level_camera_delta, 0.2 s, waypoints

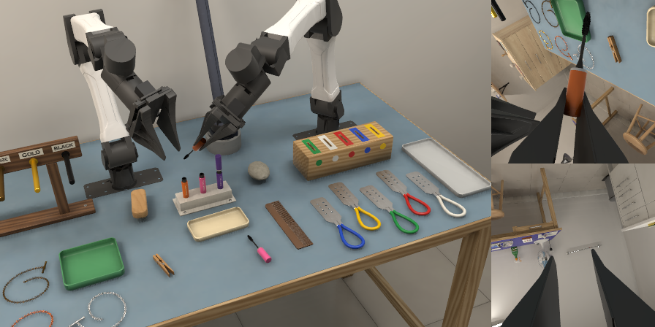R -175 601 947, 64 53 -56, 69 -6 72, 36. L -123 644 1036, -66 56 -51, 73 65 -22, 14. Camera 854, -2 56 83, 100 4 0

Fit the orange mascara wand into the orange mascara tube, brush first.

R495504472501506507500 L484501514485503487490
